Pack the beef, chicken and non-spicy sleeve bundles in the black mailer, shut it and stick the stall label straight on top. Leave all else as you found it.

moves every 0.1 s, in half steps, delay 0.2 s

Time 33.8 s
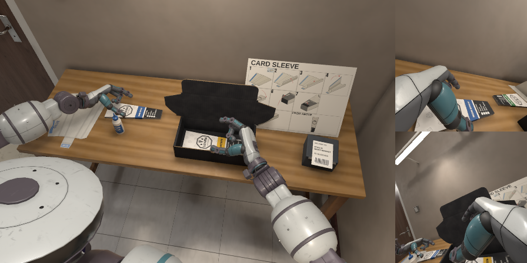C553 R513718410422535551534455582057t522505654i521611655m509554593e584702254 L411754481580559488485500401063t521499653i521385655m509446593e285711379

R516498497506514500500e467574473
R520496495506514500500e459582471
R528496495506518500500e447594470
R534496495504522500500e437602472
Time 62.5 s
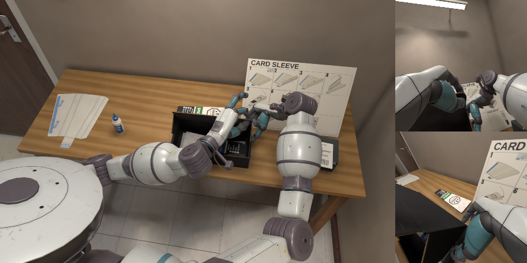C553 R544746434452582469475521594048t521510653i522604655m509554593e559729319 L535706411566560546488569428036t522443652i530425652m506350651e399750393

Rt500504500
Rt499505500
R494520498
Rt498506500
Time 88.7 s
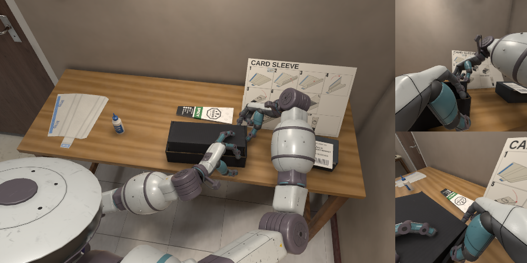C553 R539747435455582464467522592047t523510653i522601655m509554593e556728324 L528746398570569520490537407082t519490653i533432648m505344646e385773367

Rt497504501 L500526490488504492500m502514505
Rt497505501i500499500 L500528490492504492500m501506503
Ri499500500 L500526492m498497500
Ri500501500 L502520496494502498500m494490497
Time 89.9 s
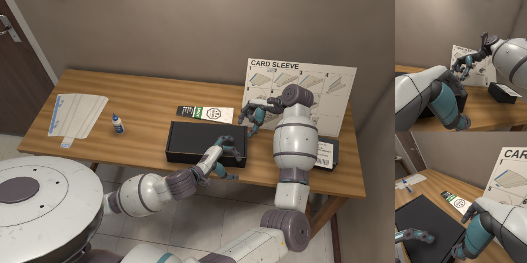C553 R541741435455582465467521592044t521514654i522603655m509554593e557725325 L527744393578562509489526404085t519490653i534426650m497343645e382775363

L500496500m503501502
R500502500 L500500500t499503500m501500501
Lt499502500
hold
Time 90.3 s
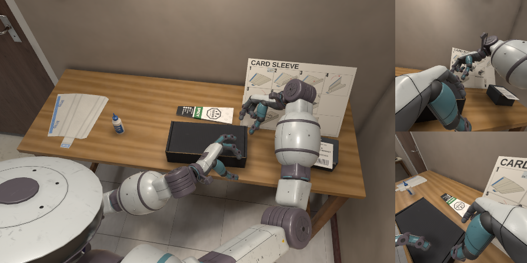C553 R541737436455582465467521592047t522512654i522604655m509554593e557723326 L527740392577563508489526404092t517499653i534426650m505348650e384775364

hold
hold
L500500498
hold
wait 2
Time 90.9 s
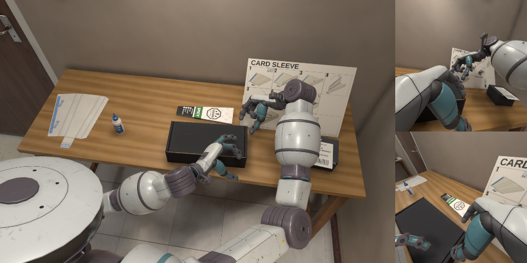C553 R541737436455582465467521592047t522512653i522604655m509554593e557723326 L527740392578563508489526404094t516501653i534426650m506348650e384775364

R514504486502504506500t500503500i500497500 L488492514498498498500t506498500i491489504m500564496
R531506473504510514500t500507500i500494500 L471484531494496498500t505496500i488489505m502596457
R550510456509516520500t500510500i500490500e522530433 L450484550492494500500m503583439e461490523
R560510444515522527500t500504500i500496500m500500499 L436488566490494500500t501495500i495499501e447486530
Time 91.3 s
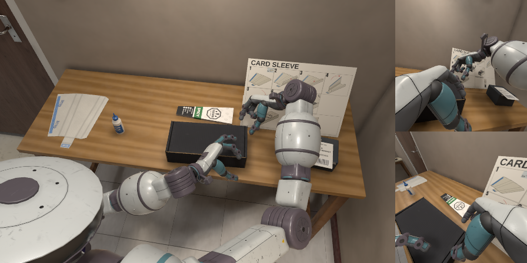C553 R542737435454582466467520592047t522512653i522603655m509554593e558724325 L526739393578562509490526404087t517501653i533423651m506363654e384775364

R572514428521530531500t500515498i501485498m500500497 L425492578488492500500t501494500i500504500e437486530
R581516419527534531500t499500500i500498500m499500500 L421492579486492498500t500494500i500505500e437486526
R585516415535536527500t500501500m500500501e505560352 L423492577486492498500t500493500e439484524
R581516419541536525500e491562358 L425492576488492500500t500493500i500504500e441484522
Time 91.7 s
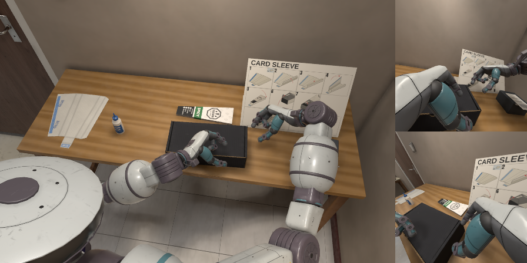C553 R553739425436575482479506598032t522521653i522594655m509554592e562732307 L514736406578562507494519402043t521494653i523416655m508445594e374772369

R577516423545534520500i500501500 L425490576488490500500t500493500i500505500e445480522
R573518424548534514500 L425492576488490500500t500493500e445480522
R569516426548536506500 L427492574488492500500t500493500i500505500e445478520
R564518428548538500500 L432494570490494500500t500493500i500505500e449478518
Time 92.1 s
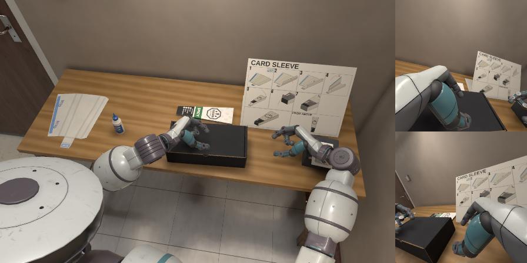C553 R570742411424562519506477597031t522522653i522593655m509554593e561745279 L498735421578562506500509400032t521486653i523422655m509446593e361769374

R562516428550538492500 L446492556492494500500t500493500i501505500e459482515
R558520428548538488500 L463496539494496500500t500493500i501505500
R556520430545540484500 L481498521t500494500i501505500
R554520434541542477500 Lt500494500i500505500
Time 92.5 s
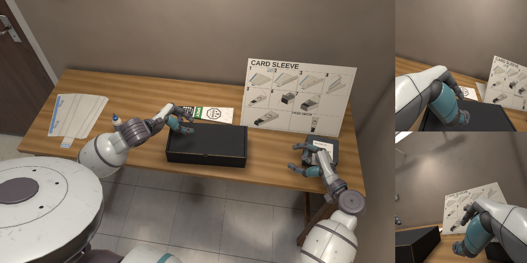C553 R584744398434548558529445579031t522522653i522593655m509554593e546761261 L484733435579561505505501400021t521478653i524427655m509446593e350765378

R550520440535542475500 Lt500494500i500505500
R544518447531540473500 Lt500494500
R537516461523534475500 Lt500494500
R531514475517528479500 L500502500t500494500
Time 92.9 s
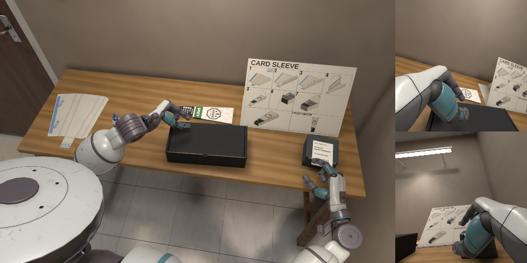C553 R597747385461534586538421548031t522522653i522593655m509554593e525775259 L482732438579561505506500400011t521471653i525433655m509446593e348764378

R524510491513522484500 Lt500494500
R516508503508514488500 Lt500494500
R510504506504508492500 Lt500494500
L500500500t500494500
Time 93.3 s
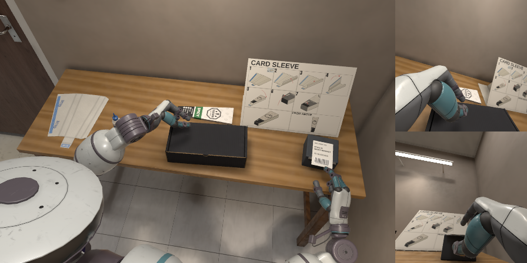C553 R605749380485525596534410529031t522522653i522593655m509554593e513781266 L482733438579562505506500400003t522464653i525435655m509446593e348764378

Lt500494500
Lt500495500
Lt500495500
Lt500495500
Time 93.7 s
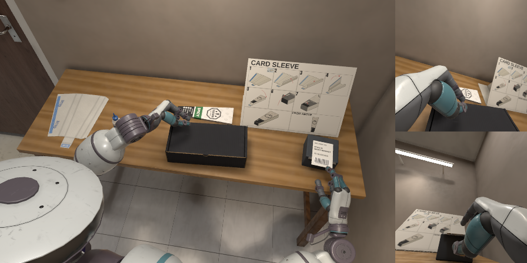C553 R606749381489523597532409525031t522522653i522593655m509554593e511781269 L482733438579562505506500400000t522457653i525435655m509446593e348764378

Lt499495500
R500498500 Lt500497499i501504499
Lt500493497i501509497m500500496
Lt500498499i500503499
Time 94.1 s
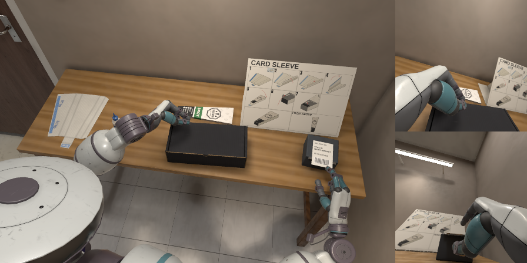C553 R606749381489523597532409526031t522522653i522593655m509554593e511781269 L481733438579562505506500400000t522452654i525434655m509446593e348764378

Lt500496499i500504499m500500496
Lm500500497
R500500506t500503500i500497500 Li501504499m500500497
R505500520t500502500i500498500
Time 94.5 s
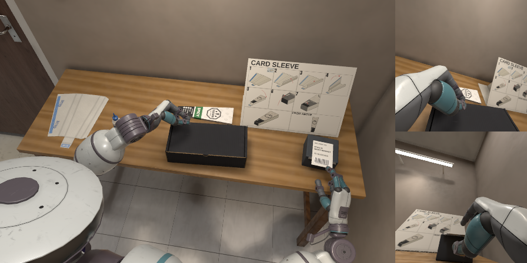C553 R606749381489523597532409526031t522522653i522593655m509554593e511781269 L481733438579562505506500400000t521452653i525435655m509446589e348764378

R509500534500498500500t500512498i501488498m500500498 Lt501497499i501503499
R511500540t500502500i500498500m499500500 Lt500498499
R511500536t500503500i500498500 Li500502499m500500501
R509500530t501512498i502488498m500500498 Lt500498499i500499500m500500502
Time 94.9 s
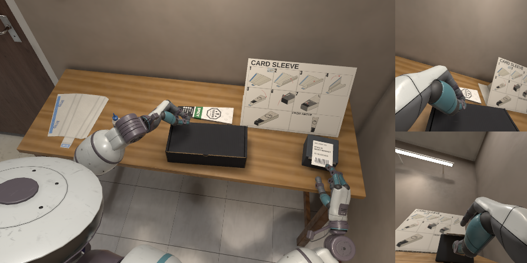C553 R607749384488523597531409526025t522526653i522589654m509554593e513780271 L481733438579562505506500400000t521452653i525436655m509446586e348764378

R507498524t500499500i500501500m500500501 Lt500497499i500499500m500500503
hold
R502500504
hold
